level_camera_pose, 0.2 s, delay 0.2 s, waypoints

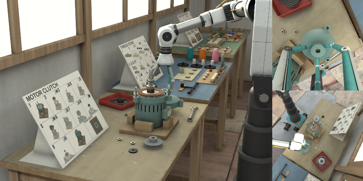R 148 587 1876, 0 100 0, 100 0 4, 44, tips 0 -27 199, 25 15 199, -25 14 199. Base. Camera 696, 0 29 96, 100 -1 0
R537647719500600500600500504044t500500500i500500500m500500500 B500500500

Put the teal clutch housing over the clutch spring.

R537619719500600500600500505030t500526492i465480486m535480485 B500501500
